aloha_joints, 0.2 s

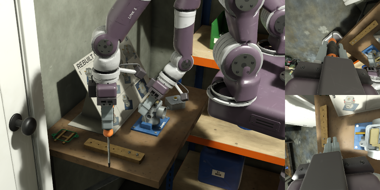R joints -31 44 35 102 -23 -39 41, 403 78 126, 36 49 -79, 30 -86 -40, 4. L joints 38 5 39 102 0 34 0, 321 391 280, -1 0 -100, 61 -79 0, 32. Torso joints 839. Base. Camera -231 1104 852, 46 -74 -48, -84 -54 3
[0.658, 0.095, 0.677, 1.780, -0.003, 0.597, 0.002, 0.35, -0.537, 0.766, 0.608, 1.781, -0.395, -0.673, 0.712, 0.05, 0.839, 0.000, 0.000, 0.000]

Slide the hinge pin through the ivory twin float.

[0.660, 0.095, 0.677, 1.781, -0.003, 0.596, 0.001, 0.25, -0.520, 0.648, 0.599, 1.894, -0.193, -0.538, 0.809, 0.06, 0.839, 0.000, 0.000, 0.000]
